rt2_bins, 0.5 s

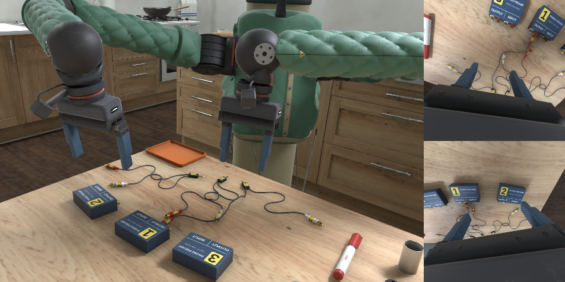R 811 -370 148, -15 7 -99, -34 -94 -2, 110. L 762 -99 139, 14 -7 -99, -33 -94 2, 70. Camera 1436 -105 447, -92 -8 -37, -10 99 4

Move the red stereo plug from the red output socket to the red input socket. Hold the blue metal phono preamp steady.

0 157 175 88 129 141 99 0 140 56 92 125 114 99 123
